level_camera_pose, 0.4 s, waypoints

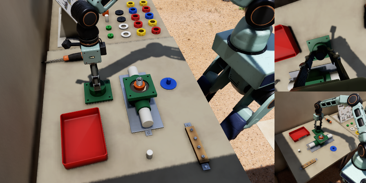R -157 644 646, 0 100 0, -21 0 98, 55. Base. Camera 717, 0 74 67, 100 -1 0
R461661412500600500479500598055 B500500500

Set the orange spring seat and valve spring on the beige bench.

R462651412
